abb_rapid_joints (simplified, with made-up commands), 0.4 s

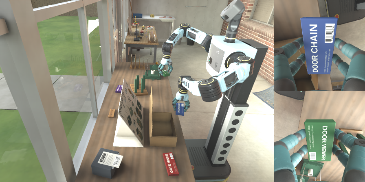R joints 115 64 -124 125 92 -75 42, 386 -241 239, 0 0 -100, 96 27 0, 44, tips 19 -29 131, 19 31 131, -19 31 131, -19 -29 131. L joints 78 38 -110 123 67 -73 75, 325 94 120, 0 0 -100, -97 26 0, 49, tips 19 32 131, 19 -33 131, -19 -33 131, -19 32 131. Torso joints 768. Base. Camera 679 1095 864, -4 -86 -51, -100 4 2
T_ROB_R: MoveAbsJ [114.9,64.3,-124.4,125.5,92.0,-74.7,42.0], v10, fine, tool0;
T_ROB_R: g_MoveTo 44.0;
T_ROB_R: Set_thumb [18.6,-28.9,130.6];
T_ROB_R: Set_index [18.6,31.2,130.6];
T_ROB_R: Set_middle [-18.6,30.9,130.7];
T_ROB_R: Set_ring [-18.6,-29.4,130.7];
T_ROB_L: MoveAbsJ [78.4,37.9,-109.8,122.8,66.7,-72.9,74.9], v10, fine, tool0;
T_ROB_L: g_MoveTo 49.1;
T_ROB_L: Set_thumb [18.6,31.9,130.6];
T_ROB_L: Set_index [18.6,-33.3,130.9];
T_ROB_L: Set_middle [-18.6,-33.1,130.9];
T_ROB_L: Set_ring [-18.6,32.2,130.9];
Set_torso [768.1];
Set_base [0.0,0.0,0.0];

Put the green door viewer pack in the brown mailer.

T_ROB_R: MoveAbsJ [114.9,64.4,-124.4,125.5,92.0,-74.7,42.0], v300, fine, tool0;
T_ROB_R: g_MoveTo 29.2;
T_ROB_R: Set_thumb [18.6,-18.0,128.6];
T_ROB_R: Set_index [18.6,14.5,126.7];
T_ROB_R: Set_middle [-18.6,14.1,126.8];
T_ROB_R: Set_ring [-18.6,-13.6,126.9];
T_ROB_L: MoveAbsJ [78.5,37.9,-109.8,122.8,66.7,-72.9,74.9], v300, fine, tool0;
T_ROB_L: g_MoveTo 34.1;
T_ROB_L: Set_thumb [18.6,21.9,128.7];
T_ROB_L: Set_index [18.6,-15.9,127.4];
T_ROB_L: Set_middle [-18.6,-16.0,127.6];
T_ROB_L: Set_ring [-18.6,16.6,128.1];
Set_base [-17.7,113.4,-1.7];
